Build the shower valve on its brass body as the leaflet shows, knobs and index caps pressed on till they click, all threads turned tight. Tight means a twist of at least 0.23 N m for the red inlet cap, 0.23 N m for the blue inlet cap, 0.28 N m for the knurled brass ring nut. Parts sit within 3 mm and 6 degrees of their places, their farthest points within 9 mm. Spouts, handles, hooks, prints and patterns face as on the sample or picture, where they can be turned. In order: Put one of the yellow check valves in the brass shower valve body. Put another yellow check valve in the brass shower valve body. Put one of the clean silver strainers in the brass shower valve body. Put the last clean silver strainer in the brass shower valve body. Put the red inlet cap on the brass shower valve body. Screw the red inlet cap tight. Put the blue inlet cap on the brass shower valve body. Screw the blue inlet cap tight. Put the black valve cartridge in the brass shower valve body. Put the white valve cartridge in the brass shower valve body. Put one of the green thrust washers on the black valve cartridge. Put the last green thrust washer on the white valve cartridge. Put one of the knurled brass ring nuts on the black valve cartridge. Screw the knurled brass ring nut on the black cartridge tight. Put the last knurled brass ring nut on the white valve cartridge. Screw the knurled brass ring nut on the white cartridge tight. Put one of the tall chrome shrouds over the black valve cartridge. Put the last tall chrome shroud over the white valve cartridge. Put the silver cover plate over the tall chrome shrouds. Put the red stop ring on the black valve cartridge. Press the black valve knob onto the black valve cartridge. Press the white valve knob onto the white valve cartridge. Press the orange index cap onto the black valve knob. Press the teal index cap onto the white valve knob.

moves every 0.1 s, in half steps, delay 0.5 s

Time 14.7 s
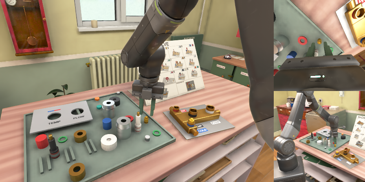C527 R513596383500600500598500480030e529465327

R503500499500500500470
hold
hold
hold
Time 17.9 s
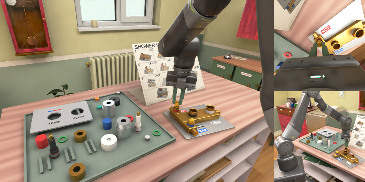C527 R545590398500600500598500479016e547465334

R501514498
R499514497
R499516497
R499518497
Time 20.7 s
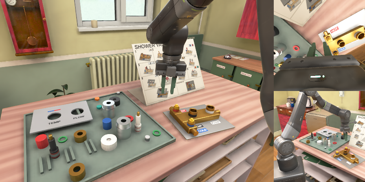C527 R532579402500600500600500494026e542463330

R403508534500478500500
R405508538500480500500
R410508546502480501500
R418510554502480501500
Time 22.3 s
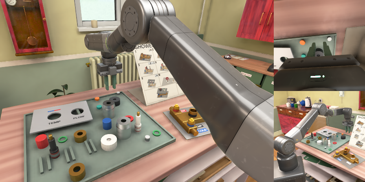C527 R471593435500600500586500551026e507510354

hold
R504498498
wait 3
R512512503
R525522509
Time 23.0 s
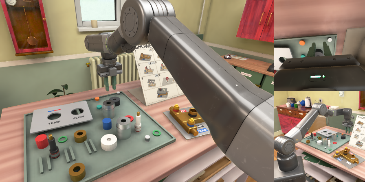C527 R471594435500600500585500552026e507509354

R533524515
R534518518
R531512516
R522510510
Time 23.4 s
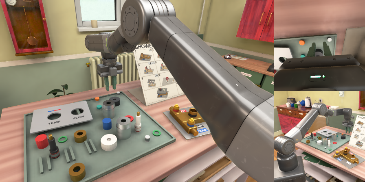C527 R471594435500600500585500552026e508509354

R511510505
R504512501
R503512499
R502510497
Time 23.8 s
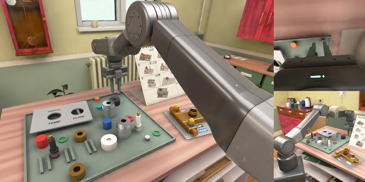C527 R477598438500600500585500552026e510511356

R502508497
R501504498
hold
hold
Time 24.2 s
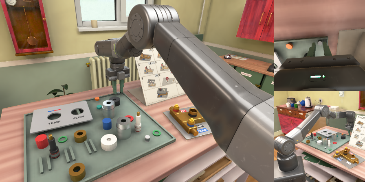C527 R479601440500600500585500552026e511513358

R502502497500500500488
hold
R501500498
hold
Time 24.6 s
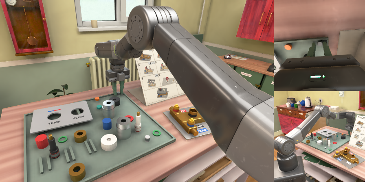C527 R479602440500600500585500552026e511513358

hold
hold
R502492497500500500496
R500484493
R485480483
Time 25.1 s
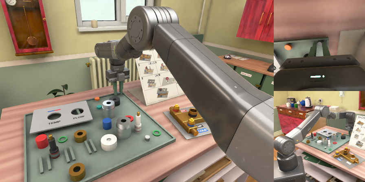C527 R479603440500600500585500552017e511514358

R474476473
R480464472
R494454472
R505454453
R509462425
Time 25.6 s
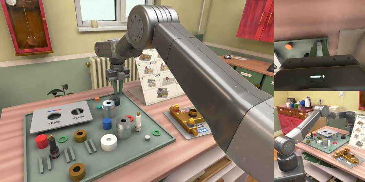C527 R479601439500600500585500552017e511512357

R518472404
R533484400
R560492413
R585494430
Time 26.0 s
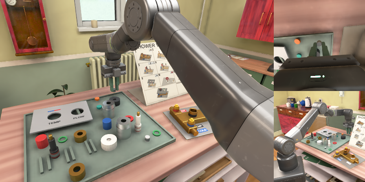C527 R475594434500600500585500552017e510506353

R602492448
R608492461
R611492471
R612492476
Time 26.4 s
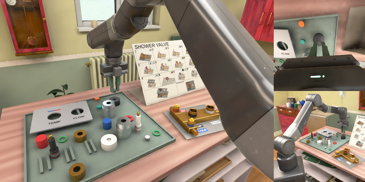C527 R479588416500600501585500552017e513486341

R611492481
R612494483
R615496483
R612498483
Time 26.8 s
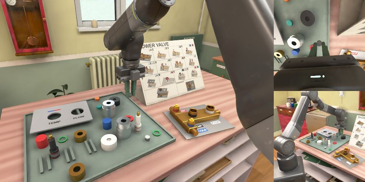C527 R499586404500600500585500552017e525472334

R597504485
R575512488
R546520492
R522522496
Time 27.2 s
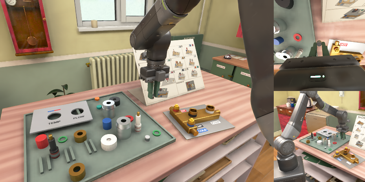C527 R523584400500600500585500552017e537465332

R507516497
hold
R501502498
hold
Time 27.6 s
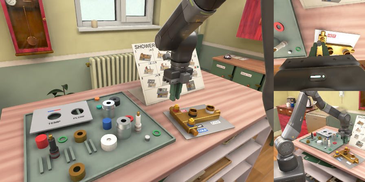C527 R543585397500600500585500552017e546462331

hold
hold
hold
R498502499
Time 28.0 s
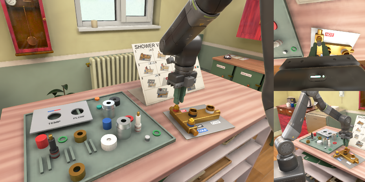C527 R546588397500600500585500552017e547463332

hold
R501502498500498500500
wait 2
R499502497
R499506497
R501512498
R501514498
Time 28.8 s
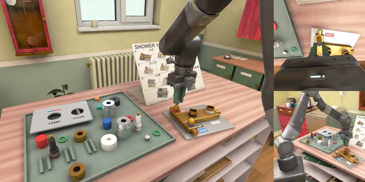C527 R546588397500600500585500552017e547464333

R501512498
hold
R501504498
hold
hold
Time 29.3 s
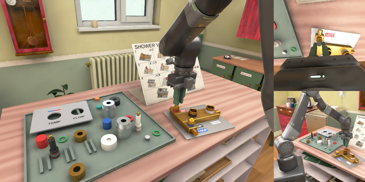C527 R546590397500600500585500553017e547464333

R501502498
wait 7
R501500498500500500510
R501500498500500500509
hold
hold
R499496497
R499480494
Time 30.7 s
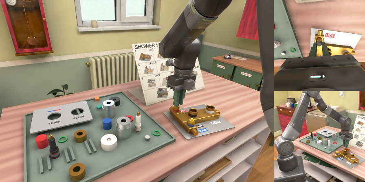C527 R546591397500600500585500553017e547465334

R493464488
R476460467
R456466447500502500504
R442474432
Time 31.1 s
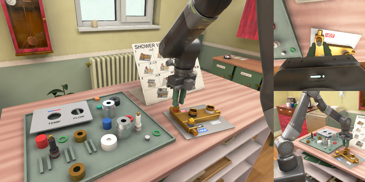C527 R546591397500600500585500553026e547465334

R437482425
R437488422
R434490422
R434492422
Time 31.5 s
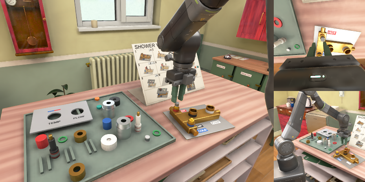C527 R542584392500600500585500553026e547461329

R437496425499502502500
R446502433
R458508448
R473516465
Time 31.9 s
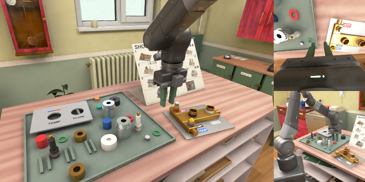C527 R529580377500600500585500552030e543455316

R486518481
R496514492
hold
hold
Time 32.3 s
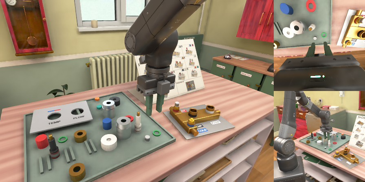C527 R516579362500600500586500551030e539452306

hold
hold
R500524500
R500548500
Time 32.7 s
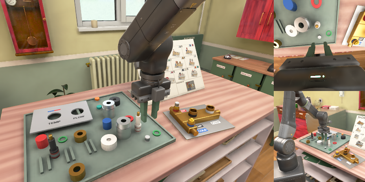C527 R513582358500600500586500551030e537452305

R500562500
R503564499
R504562498
R502556497
R501540498
R501524498
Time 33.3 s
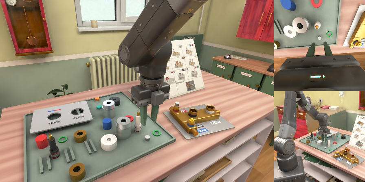C527 R513585358500600500586500551030e534454308

R503510499
hold
hold
R501500498502502501484
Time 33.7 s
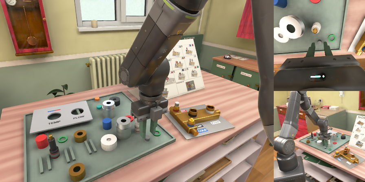C527 R513599358500600499586500551030e527460317

hold
R501502498500500500500
hold
hold
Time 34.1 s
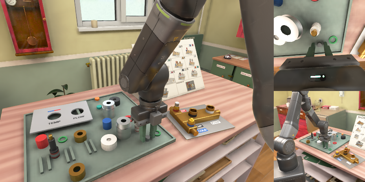C527 R513603359500600499586500551030e525462319

hold
R503502499500500500496
hold
hold
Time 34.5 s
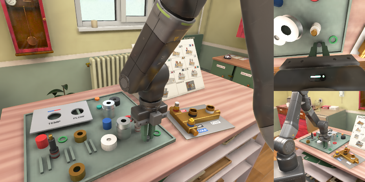C527 R513602359500600500586500551017e525462318

R501502498
hold
R503498499
R509480501
R520462506
R546454514
R571456523
R590460531
R599466535
R604470535
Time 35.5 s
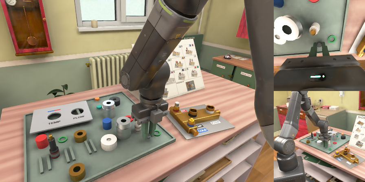C527 R513601359500600500586500551016e526461317

R604474535
R592484532
R574498525
R547512517
